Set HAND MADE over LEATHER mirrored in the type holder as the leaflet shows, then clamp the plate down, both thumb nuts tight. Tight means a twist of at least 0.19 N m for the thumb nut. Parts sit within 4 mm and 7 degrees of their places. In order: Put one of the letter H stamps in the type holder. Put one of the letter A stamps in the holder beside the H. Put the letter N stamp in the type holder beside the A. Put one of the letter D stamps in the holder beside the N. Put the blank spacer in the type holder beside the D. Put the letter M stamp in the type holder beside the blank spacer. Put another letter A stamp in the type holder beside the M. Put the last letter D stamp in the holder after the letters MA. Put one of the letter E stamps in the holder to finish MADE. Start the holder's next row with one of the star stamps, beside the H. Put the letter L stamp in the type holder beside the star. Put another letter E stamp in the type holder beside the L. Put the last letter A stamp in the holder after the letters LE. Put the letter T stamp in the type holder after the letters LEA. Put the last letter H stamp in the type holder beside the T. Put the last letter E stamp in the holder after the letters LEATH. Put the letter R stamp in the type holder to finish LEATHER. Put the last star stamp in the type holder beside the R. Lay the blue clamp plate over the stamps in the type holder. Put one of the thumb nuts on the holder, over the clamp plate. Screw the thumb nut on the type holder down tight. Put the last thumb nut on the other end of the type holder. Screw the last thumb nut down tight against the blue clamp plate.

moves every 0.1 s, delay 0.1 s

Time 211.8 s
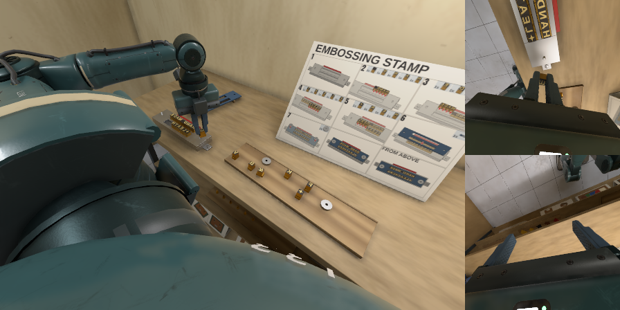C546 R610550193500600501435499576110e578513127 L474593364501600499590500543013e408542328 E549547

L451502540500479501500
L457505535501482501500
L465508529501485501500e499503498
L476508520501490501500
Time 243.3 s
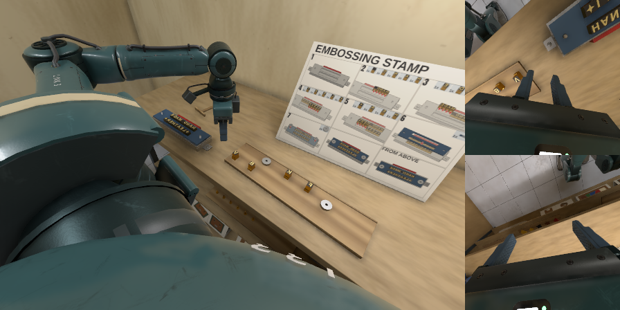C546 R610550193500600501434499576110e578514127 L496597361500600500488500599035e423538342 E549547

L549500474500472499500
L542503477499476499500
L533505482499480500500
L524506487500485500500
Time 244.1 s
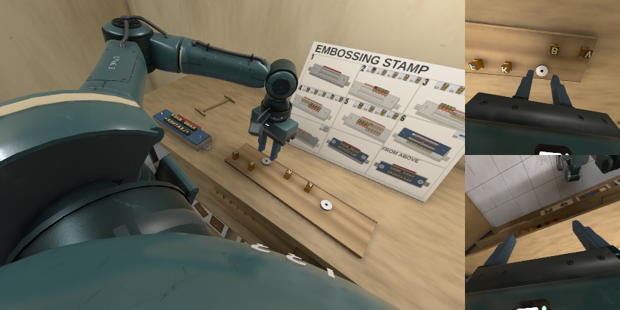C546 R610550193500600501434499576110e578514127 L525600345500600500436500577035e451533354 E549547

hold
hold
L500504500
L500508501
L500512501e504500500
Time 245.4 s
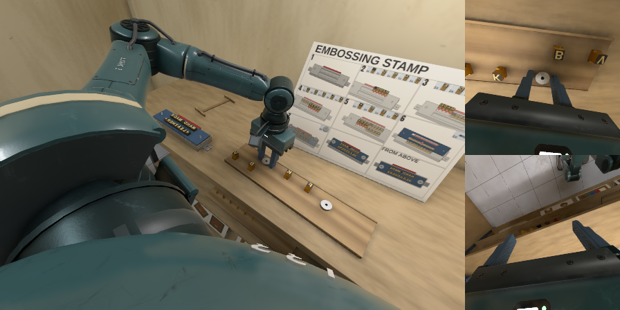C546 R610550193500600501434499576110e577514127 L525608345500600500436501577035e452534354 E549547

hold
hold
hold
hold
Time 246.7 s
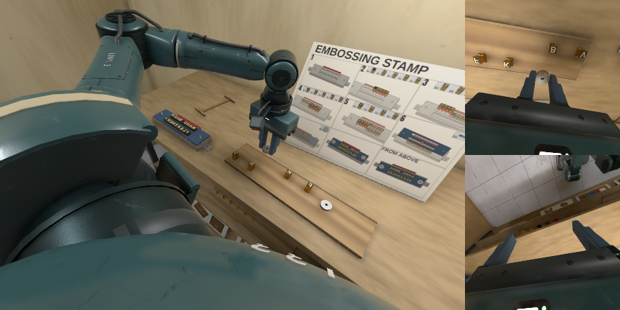C546 R610550193500600501434499576110e577514127 L523594345500600500431500572025e449531353 E549547

L468499514500466500500
L462500516500459500500
L459500518500456500500
L459500518500455500500
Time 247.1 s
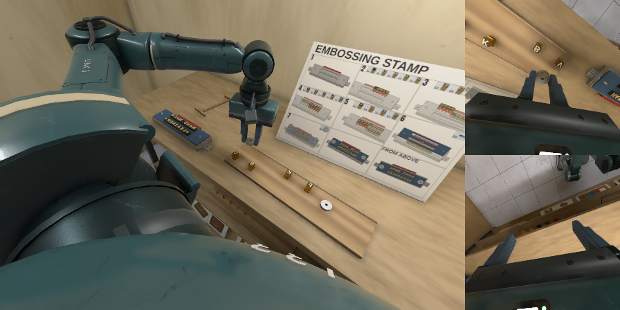C546 R610550193500600501434499576110e577513127 L510593351500600500405500531025e435533348 E549547

L458500518500455501500
L458501518500455501500
L459501518500455501500
L461501518500457500500
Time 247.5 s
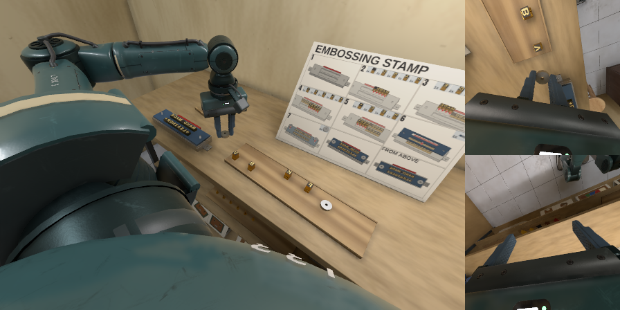C546 R610550193500600501435499576110e577514127 L492593359500600500407500464025e419538339 E549547

L466502515500463500500e482511481
L472503512500470501500
L482503508501480501500
L489503505500488501500
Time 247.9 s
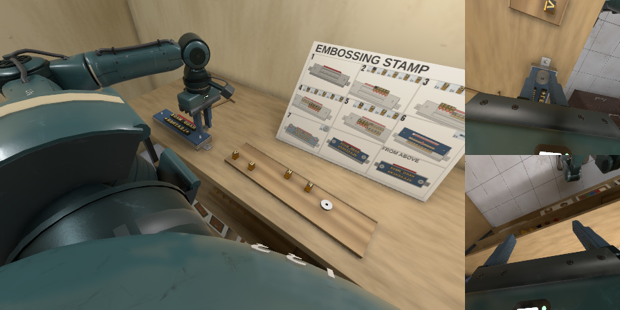C546 R610550193500600501435499576110e578513127 L477593366500600500441500420025e410542331 E549547

L495501502500494500500
hold
hold
hold
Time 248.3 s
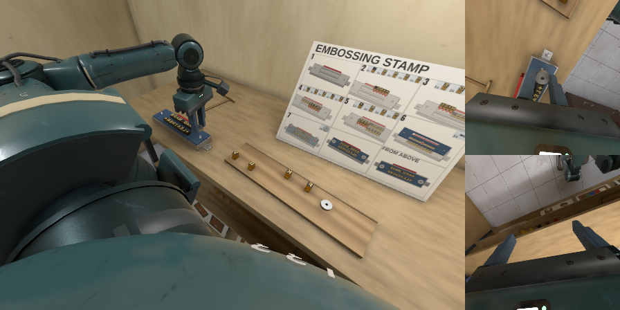C546 R610550193500600501435499576110e577513127 L474594367500600500451500413025e409542330 E549547

L500501500
L499504500500501500500
L499505500
L500506500
L500506500
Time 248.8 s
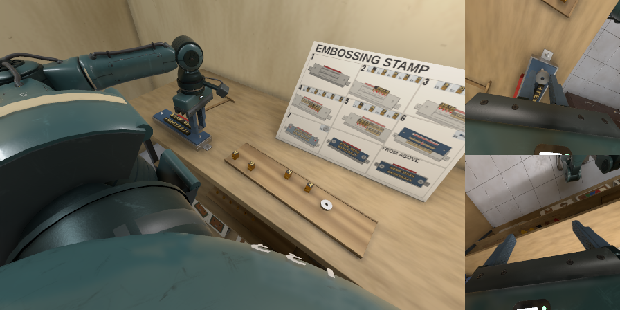C546 R610550193500600501434499576110e577513127 L474595367500600500450500414025e409542330 E549547

L500506500
L500505500
L500505500
L500506500
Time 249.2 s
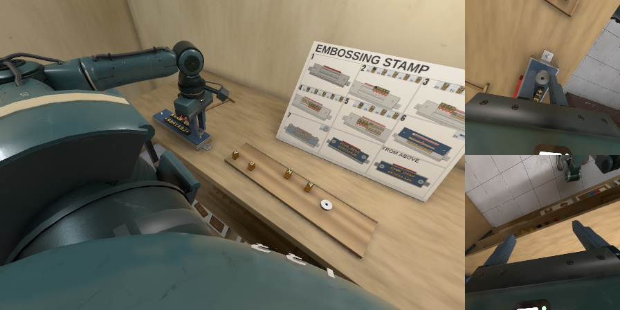C546 R610550193500600501434499576110e577513127 L474598367500600500450500414025e409542330 E549547

L500506500
L500505500
L500505500
L500504500
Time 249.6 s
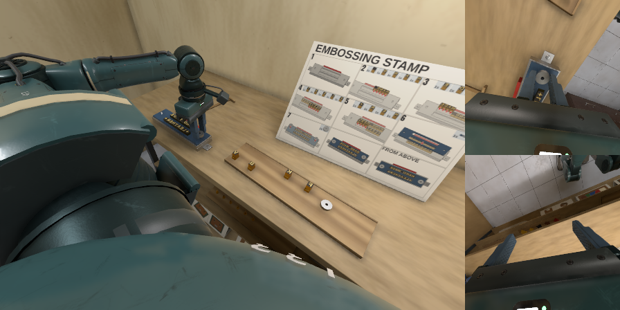C546 R610550193500600501434499576110e577513127 L474600367500600500450500414025e409542330 E549547

L500503500
L500502500
L500502500
L500500500
hold
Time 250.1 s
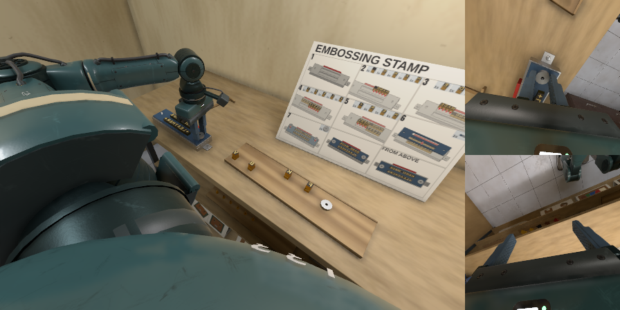C546 R610550193500600501434499576110e577513127 L474601367500600500450500414025e409542330 E549547

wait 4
L500500500500522500500
L500500500500544500500
L500500500500551500500
L500500500500552500500
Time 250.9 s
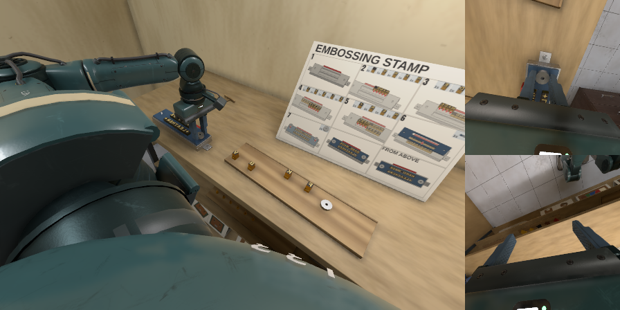C546 R610550193500600501435499576110e577513127 L474601367500600500425500434025e409542330 E549547

L500500500500552500500e501501500
L500500500500552500500
L500500500500552500500
L500500500499552500500
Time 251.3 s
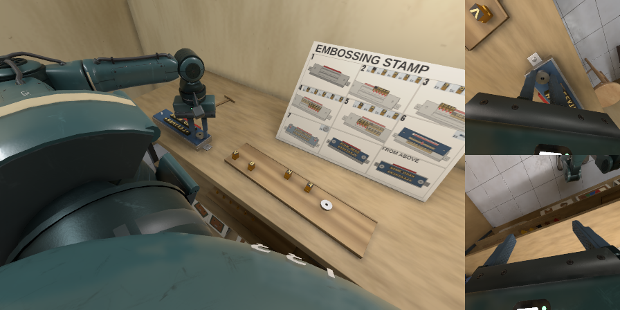C546 R610550193500600501435499576110e577513127 L474602367500600500400500506025e409542330 E549547

L500500500499553500500e501503500
L500500500500553500500
L500500500500552500500
L500500500500552500500
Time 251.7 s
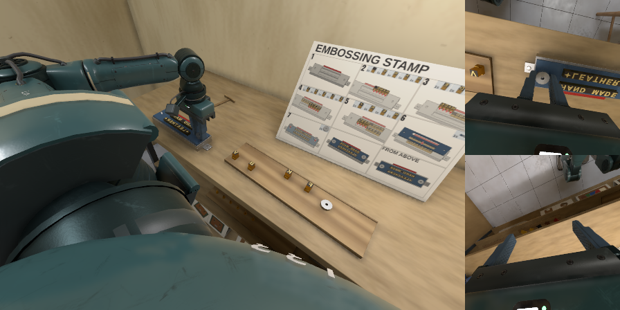C546 R610550193500600501434499576110e577513127 L474601367500600500434500575025e409542330 E549547

L500500500500552500500
L500500500500552500500
L500500500499552500500
L500500500499552500500e500503499
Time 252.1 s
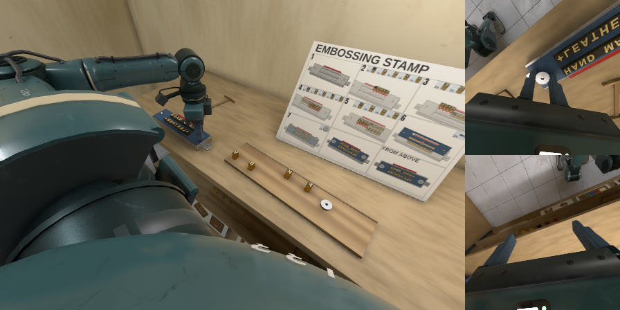C546 R610550193500600501435499576110e578513127 L474602367500600500506500600025e409541330 E549547

L500500500500552500500
L500500500500553500500
L500500500499553500500
L500500500499552500500
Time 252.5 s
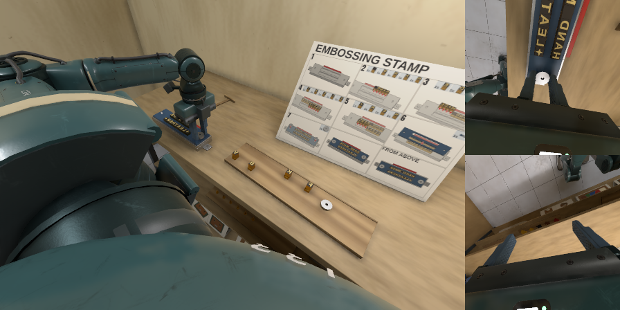C546 R610550193500600501435499576110e578513127 L474602367499600500575501566025e409541330 E549547

L500500500500552500500
L500500500500552500500e500502499
L500500500500552500500
L500500500500549500510
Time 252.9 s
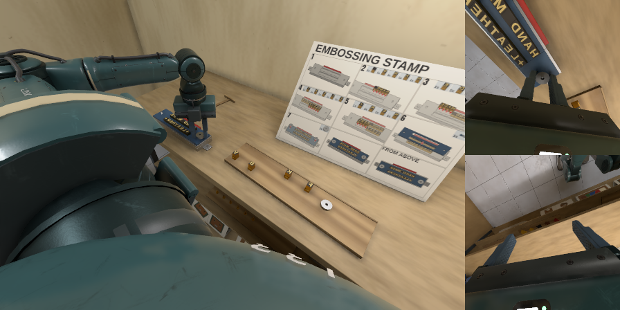C546 R610550193500600501434499576110e578514127 L474602367499600500600501494025e409541330 E549547

L500500500500531500509
L500500500500511500500
hold
hold
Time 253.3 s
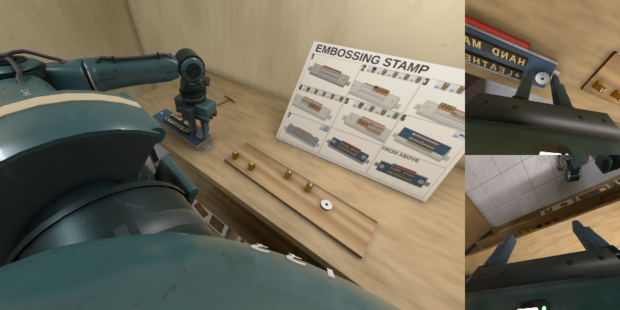C546 R610550193500600501434499576110e577513127 L474602367499600500586501450034e409541330 E549547

hold
L500500500500478500500
L500500500500457500500
L500500500500449500500e500503499
L500500500500448500500
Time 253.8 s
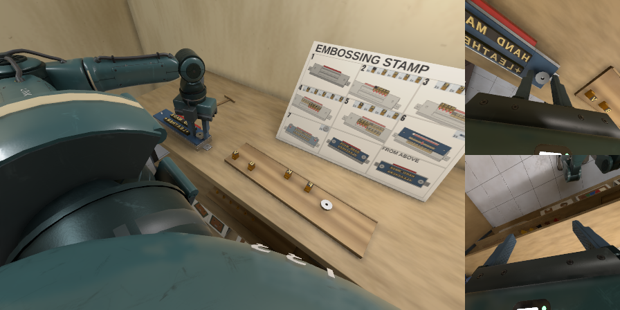C546 R610550193500600501434499576110e578513127 L474602367499600500598501479034e409541330 E549547

L500500500500448500500
L500501500500449500500
L500500500500448500500
L500500500500448500500
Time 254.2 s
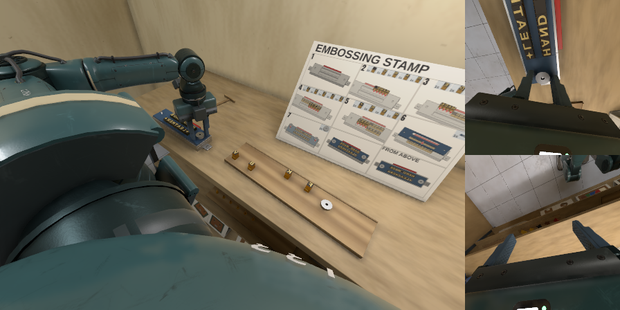C546 R610550193500600501435499576110e578513127 L474602367500600499585501553034e409541330 E549547

L500500500500448500500e500502499
L500500500500448500500
L500500500500449500500
L500500500500449501500
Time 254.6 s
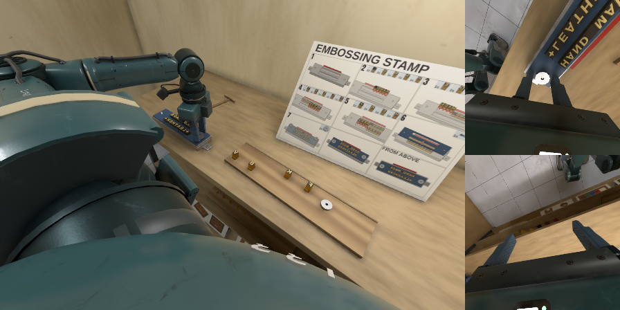C546 R610550193500600501435499576110e578513127 L474602367500600499522501598034e409541330 E549547

L500500500500448501500e500503499
L500500500500448500500
L500500500501448500500
L500500500500448500500
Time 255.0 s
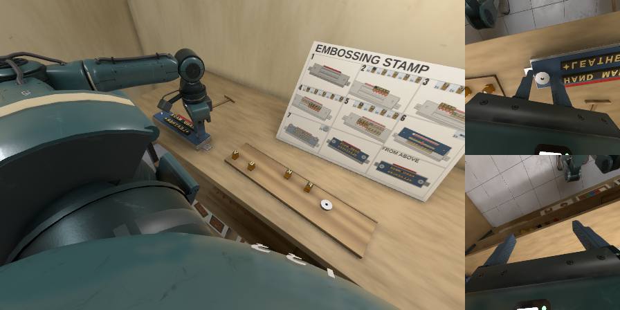C546 R610550193500600501435499576110e577513127 L474602367500600500447500585034e409542330 E549547

L501500500500449500500
L500500500500449500500
L500500500500448500500e500503499
L500500500500448500500
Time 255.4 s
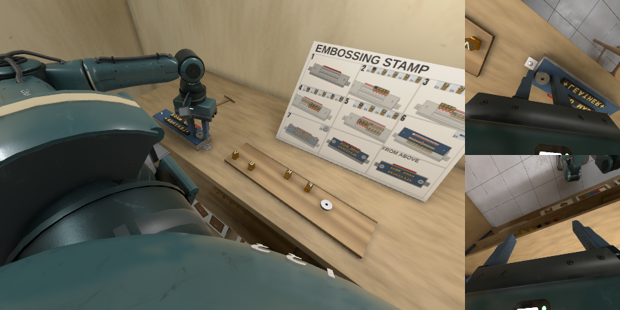C546 R610550193500600501434499576110e578514127 L474602367500600500403500524034e409541330 E549547

L500500501501448500500
L500500500500448500500
L500500500500448500500
L500500500500449500500e500503499
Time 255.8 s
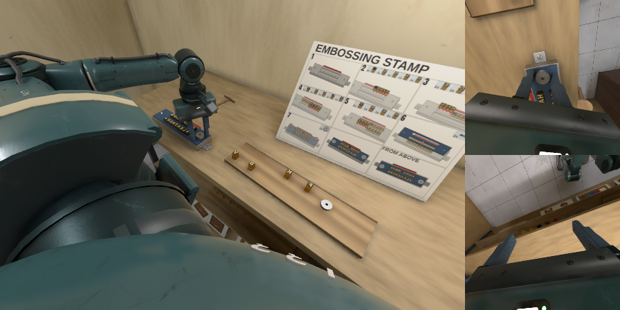C546 R610550193500600501435499576110e578514127 L474602367500600500414500449034e409541330 E549547

L500500500500449500500
L500500500500452500500
L500500500500469500500
hold
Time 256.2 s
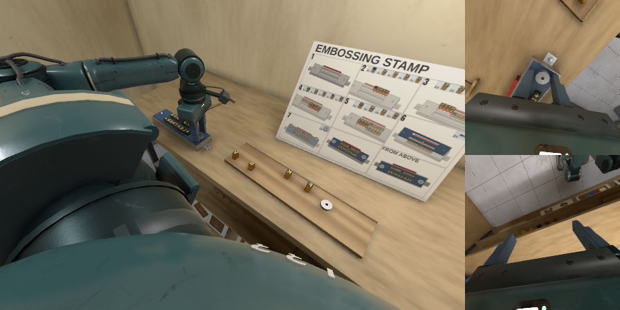C546 R610550193500600501435499576110e578514127 L474602367500600500473500404034e409542330 E549547

hold
L500500500500500500466
hold
hold
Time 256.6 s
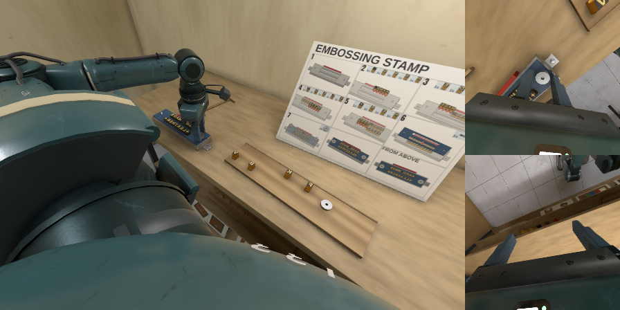C546 R610550193500600501434499576110e578514127 L474602367500600500482500402034e409542330 E549547

hold
hold
hold
L500500500500522500500
L500500500500544500500
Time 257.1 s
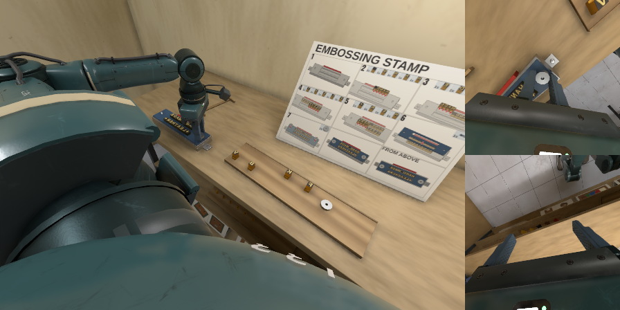C546 R610550193500600501434499576110e578514127 L474602367500600500483500402026e409542330 E549547

L500500500500551500500
L500500500500551500500e501501500
L500500500500552500500
L500500500500552500500
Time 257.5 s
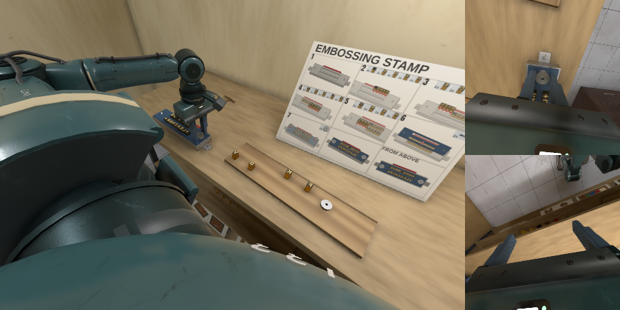C546 R610550193500600501435499576110e578514127 L474602367500600500423500436026e409541330 E549547

L500500500500552500500
L500500500500552500500e500503499
L500500500500552500500
L500500500500552500500
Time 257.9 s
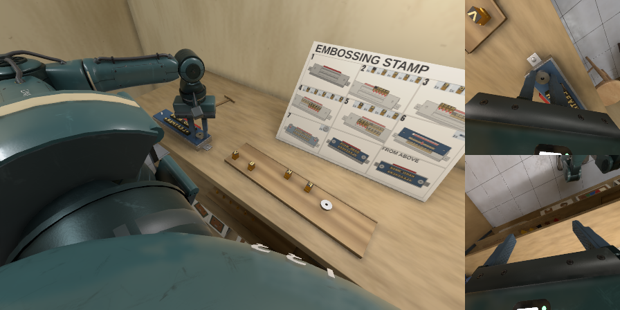C546 R610550193500600501434499576110e578514127 L474602367500600500400500509026e409542330 E549547

L500500500500552500500
L500500500499552500500
L500500500499552500500
L500500500500551500500e500502499
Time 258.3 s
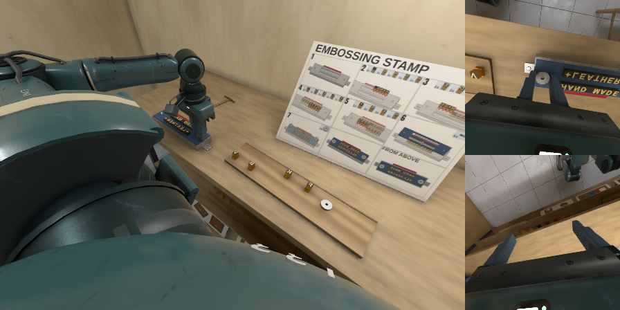C546 R610550193500600501435499576110e578514127 L474602367500600500436500577026e409541330 E549547

L500500500500551500500
L500500500499552500500
L500500500499552500500
L500500500500552500500
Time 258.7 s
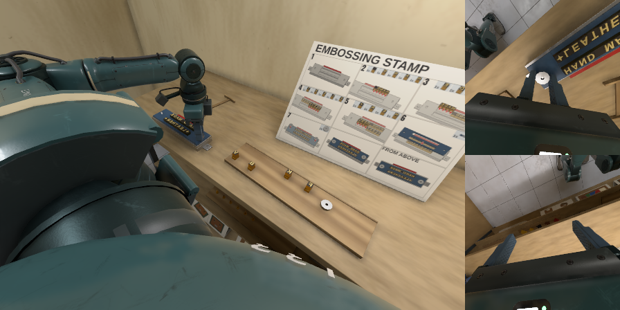C546 R610550193500600501435499576110e578514127 L474602367500600500508500600026e409541330 E549547

L500500500500552500500e500502499
L500500500499552500500
L500500500499552500500
L500500500500552500500
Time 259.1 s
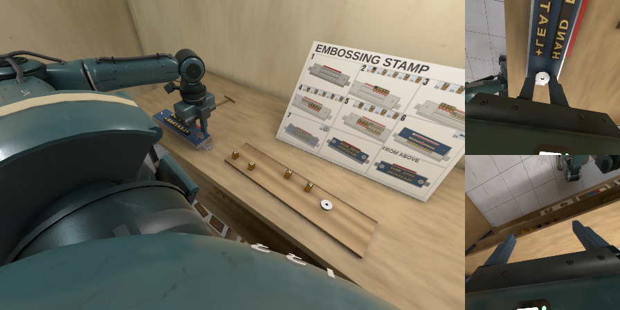C546 R610550193500600501434499576110e578514127 L474602367500600500575501566026e409541330 E549547

L500500500500552500500
L500500500500552500500e500502499
L500500500500552500500
L500500500500548500510
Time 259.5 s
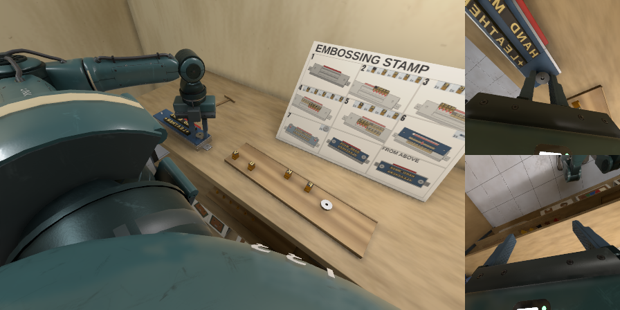C546 R610550193500600501434499576110e578514127 L474602367500600500600500493026e409541330 E549547

L500500500500530500508
hold
L500500500500502500500
hold
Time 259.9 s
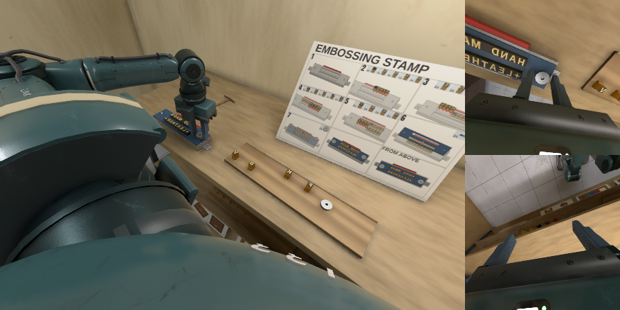C546 R610550193500600501434499576110e578514127 L474602367499600500586500450034e409541330 E549547

hold
L500500500500478500500
L500500500500456500500
L500500500500449500500e500502499
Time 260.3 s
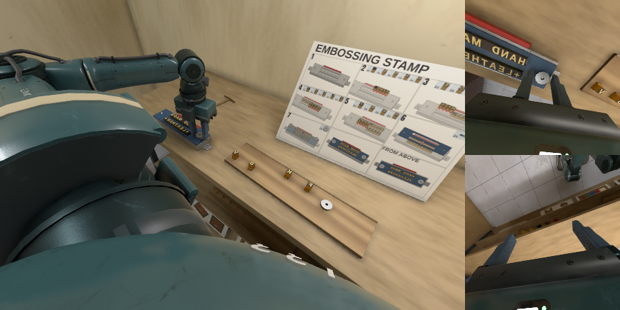C546 R610550193500600501434499576110e578514127 L474602367499600500592500460034e409541330 E549547

L500500500500449500500
L500500500500448500500
L500500500500448500500
L500500500500448500500e500502499
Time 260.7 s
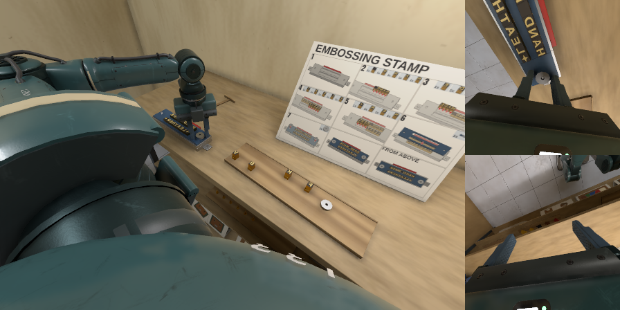C546 R610550193500600501435499576110e578514127 L474602367500600500593500536034e409541330 E549547

L500500500500448500500
L500500500500448500500
L500501500500448500500
L500500500500448500500e500503499
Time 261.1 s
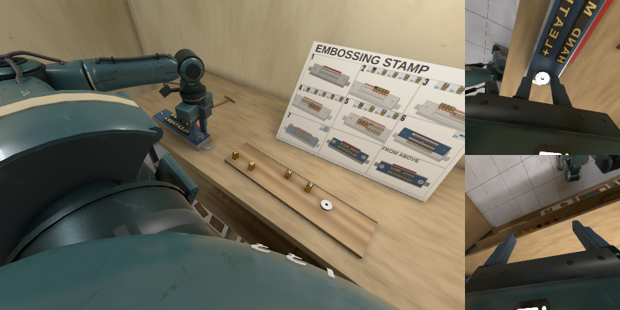C546 R610550193500600501434499576110e578514127 L474602367500600500541500591034e409541330 E549547

L500500500500449500500
L500500500500449500500
L500500500500448501500
L500500500500448500500
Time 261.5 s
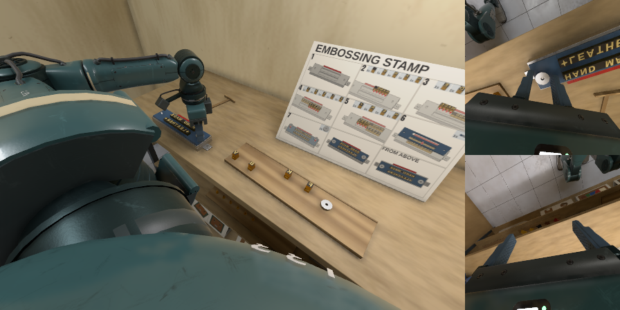C546 R610550193500600501434499576110e578514127 L474602367500600500465500594034e409542330 E549547

L500500500500448500500
L500500500500448500500e500503499
L500500500500449500500
L500500501500448500500
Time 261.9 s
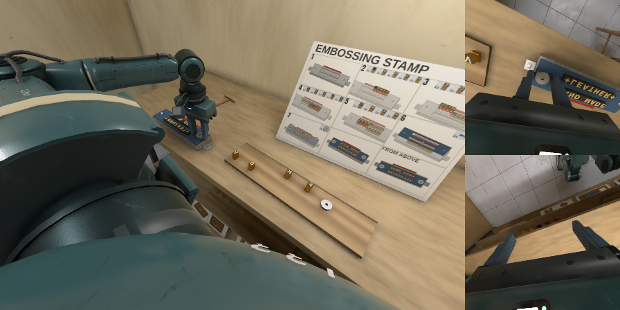C546 R610550193500600501435499576110e578514127 L474602367500600500409500542034e409542330 E549547

L500500500500448500500
L500500500501449500500
L500500500500448500500e500503499
L500500500500448500500
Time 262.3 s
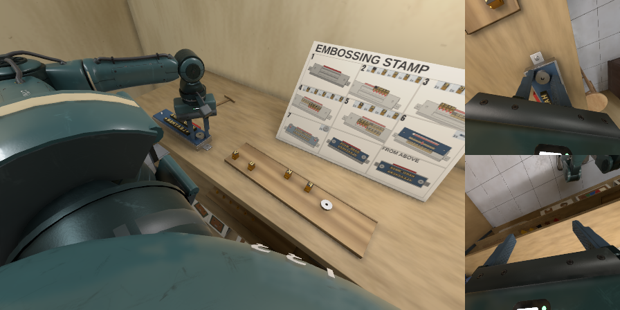C546 R610550193500600501434499576110e578514127 L474602367500600500406500467034e409541330 E549547

L500500500500448500500
L500500500500448500500
L500500500500452500500
L500500500500470500500
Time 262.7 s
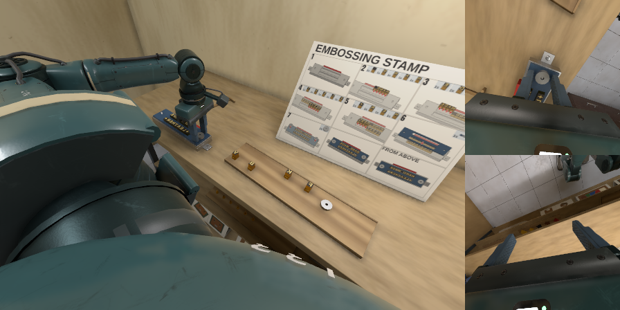C546 R610550193500600501435499576110e578514127 L474602367500600500457500410034e409542330 E549547

hold
hold
L500500500500500500466
hold
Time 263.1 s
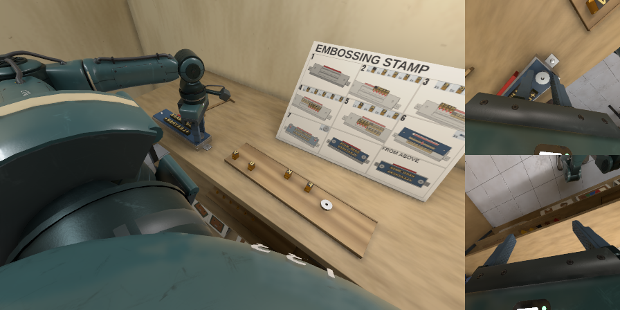C546 R610550193500600501434499576110e578514127 L474602367500600500482500402034e409541330 E549547

hold
hold
hold
hold
L500500500500522500500
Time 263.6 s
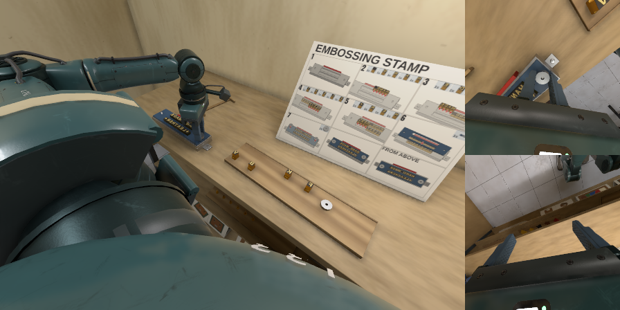C546 R610550193500600501434499576110e578514127 L474602367500600500482500402025e409541330 E549547

L500500500500543500500e500503499
L500500500500551500500
L500500500500552500500
L500500500500552500500
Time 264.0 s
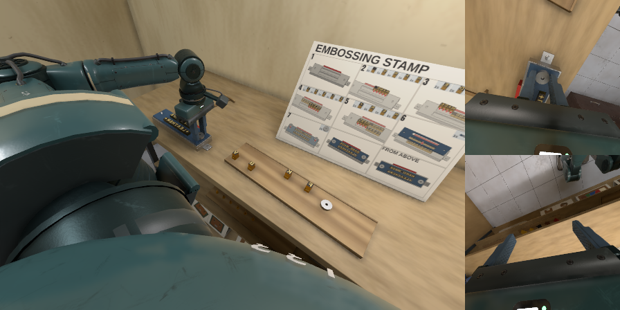C546 R610550193500600501435499576110e578514127 L474602367500600500437500423025e409542330 E549547

L500500500500552500500
L500500500500552500500
L500500500500552500500e500502499
L500500500500552500500
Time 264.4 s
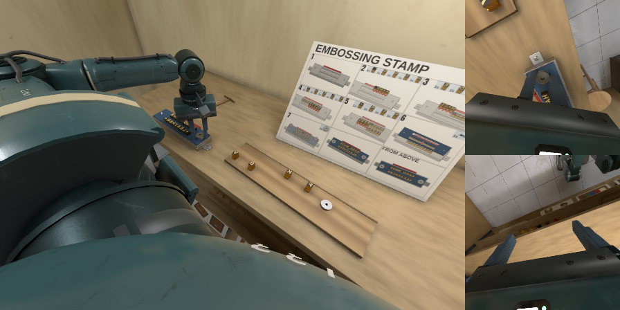C546 R610550193500600501434499576110e578514127 L474602367500600500401500490025e409541330 E549547

L500500500499551500500
L500500500499551500500
L500500500500552500500e500503499
L500500500500552500500
